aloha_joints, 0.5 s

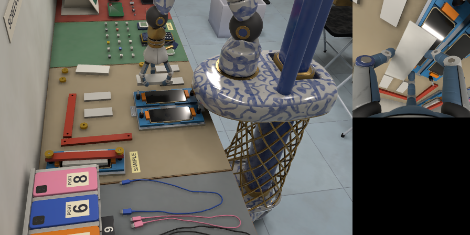R joints 30 21 22 139 -20 23 -81, 356 -50 84, 0 1 -100, 0 100 1, 66, tips 0 -46 147, 33 20 146, -33 20 146. Torso joints 580. Base. Camera 545 1066 892, -19 -73 -66, -98 19 7
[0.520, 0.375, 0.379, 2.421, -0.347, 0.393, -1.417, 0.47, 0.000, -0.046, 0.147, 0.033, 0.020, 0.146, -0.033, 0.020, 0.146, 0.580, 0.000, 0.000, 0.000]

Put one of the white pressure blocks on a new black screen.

[0.521, 0.375, 0.379, 2.420, -0.347, 0.394, -1.417, 0.36, 0.000, -0.034, 0.145, 0.030, 0.011, 0.145, -0.031, 0.012, 0.145, 0.580, -0.023, 0.023, 0.000]
